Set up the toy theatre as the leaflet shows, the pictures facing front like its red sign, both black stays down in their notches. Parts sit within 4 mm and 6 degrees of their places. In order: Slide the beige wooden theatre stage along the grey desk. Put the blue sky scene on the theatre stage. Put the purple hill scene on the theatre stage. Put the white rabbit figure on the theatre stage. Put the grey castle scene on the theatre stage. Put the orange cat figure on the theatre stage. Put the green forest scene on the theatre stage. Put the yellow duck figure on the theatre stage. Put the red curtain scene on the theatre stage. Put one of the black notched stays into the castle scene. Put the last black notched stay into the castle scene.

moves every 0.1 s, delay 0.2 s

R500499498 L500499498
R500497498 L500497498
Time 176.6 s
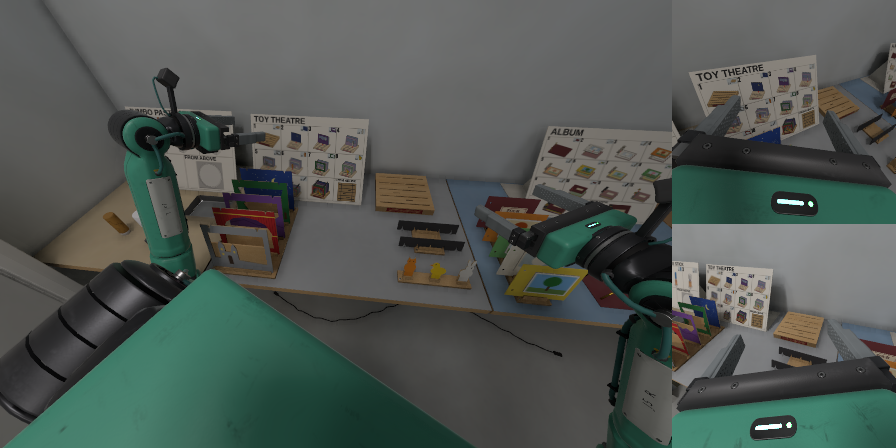C547 R576567323473522594594487530110e617633229 L446565387559530575578505438110e403634312 E531547

R500492499e500493500 L500492498e500493500
R501485499e499486499 L501485499e501486500
R501479498e500480499 L500478499e500479500
R500474498e501477502 L500473498e498475503
R500472498e502475504 L500471498e498474504
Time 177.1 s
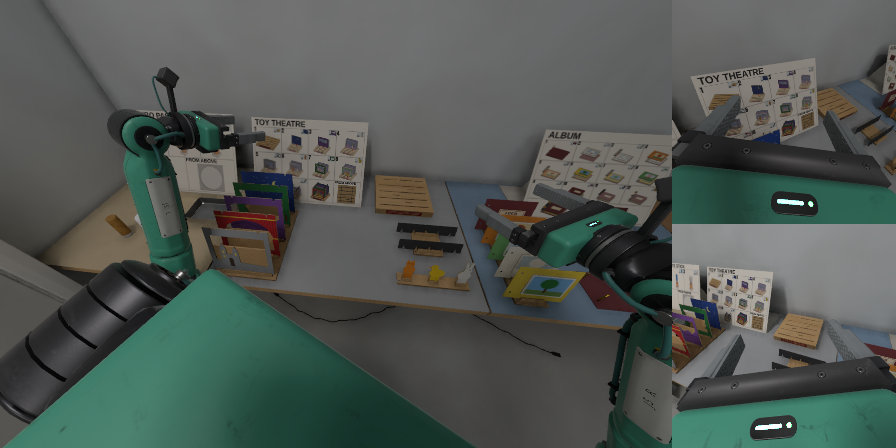C547 R576567323473522594594487530110e617633230 L446565387559530575578504438110e402634312 E531547

R500475499e501476502 L501474499e500476502
R500477499e500478500 L501476499e500477501
R500477498e500478500 L500477498e500478500
R500477498e500479500 L500477498e500479500
R501478498e500479499 L500478498e501479500
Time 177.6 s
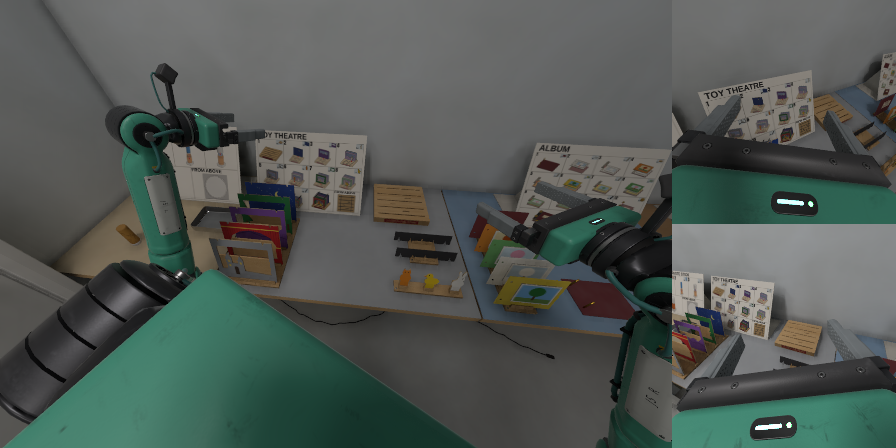C547 R576565323473522594594487530110e618633231 L446563387559530575578504438110e402634314 E531547

R501478499e500479499 L500477498e501479500
R501477498e500478500 L500476498e500478500
R500478498e499479500 L501477498e500478500
R500478498e499479499 L501478499e500479499
R500482498e498481495 L500482499e503482496
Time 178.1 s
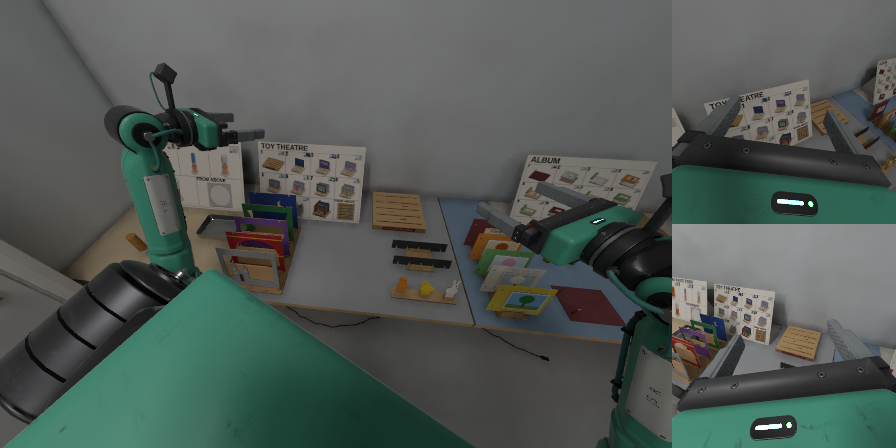C547 R576565323473522594594487530110e618633231 L446563387559530575578504438110e402634314 E531547

R500488498e498487494 L500487498e503487496
hold
hold
hold
R501498499
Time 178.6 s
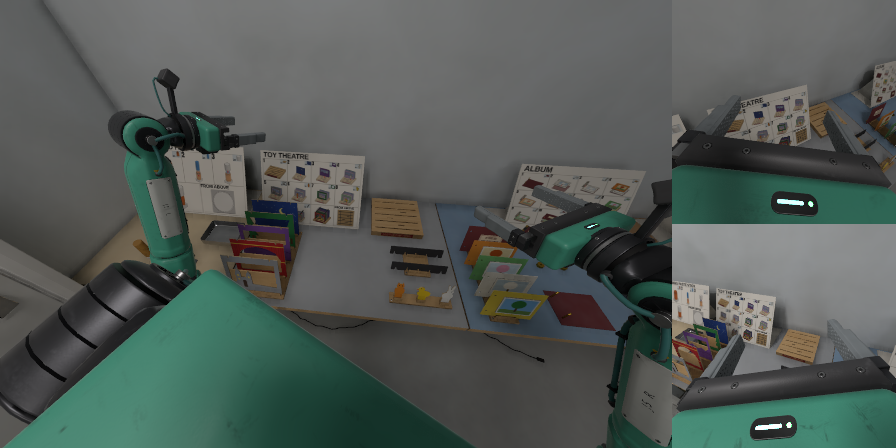C547 R575567323473522594594487531110e617633229 L446565387559530575578505438110e403634312 E531547

hold
hold
Le512503506
Le518505509
hold
hold
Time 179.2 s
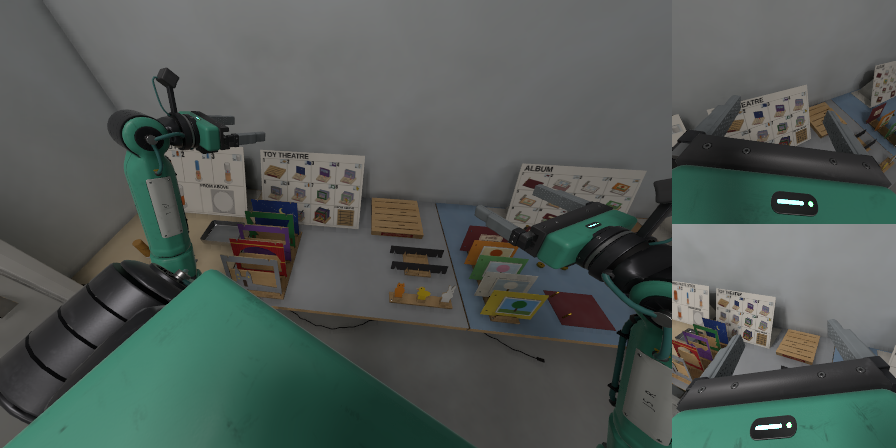C547 R576567323473522594594487531110e617633229 L446565387558530575578505438110e404634313 E531547

hold
hold
B503505505
B507514513
B513525524
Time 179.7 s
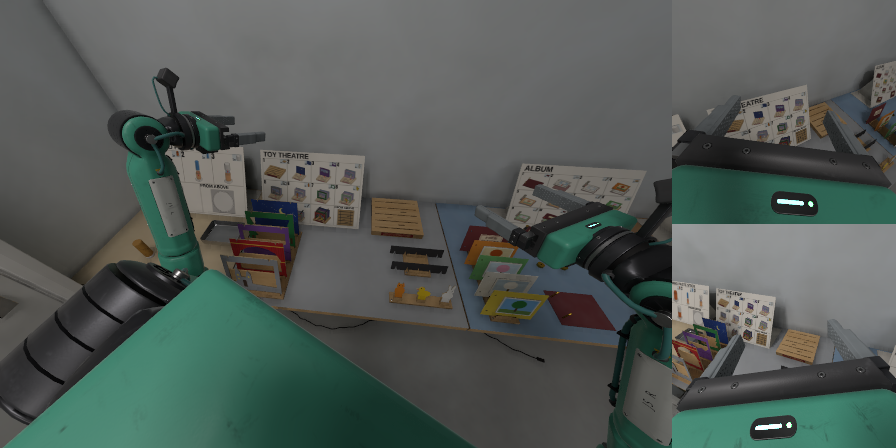C547 R576567323473522594594487531110e617633229 L446565386559530575578504438110e407635315 E531547

B518535534
B522544543
B525552549
B528557554
B529560558
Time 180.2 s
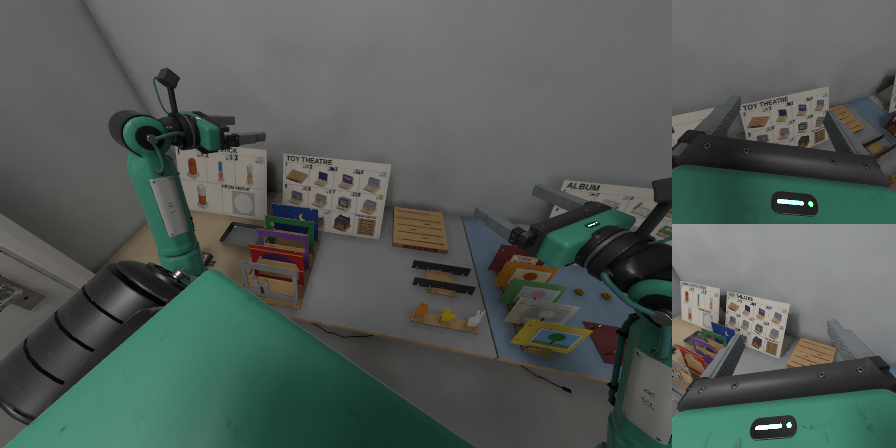C547 R576567324473522594594487531110e616633230 L445565387558530575578505438110e406635315 E531547

B530561560
B529560558
B528557555
B525552550
B522544543
